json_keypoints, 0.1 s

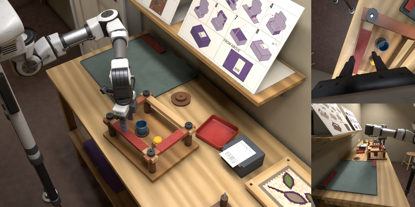R 451 -395 968, 0 -1 -100, 78 63 -1, 51. Base. Camera 49 -1279 2018, 37 61 -70, 83 -55 -4
{"arm": {"points": [450.7, -393.5, 1088.4, 423.1, -417.0, 968.6, 478.5, -372.5, 968.2]}, "base": [0.0, 0.0, 0.000]}

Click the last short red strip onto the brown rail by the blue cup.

{"arm": {"points": [459.2, -371.9, 1100.4, 439.4, -402.3, 980.6, 479.8, -344.0, 980.2]}, "base": [-0.2, 0.0, 0.000]}
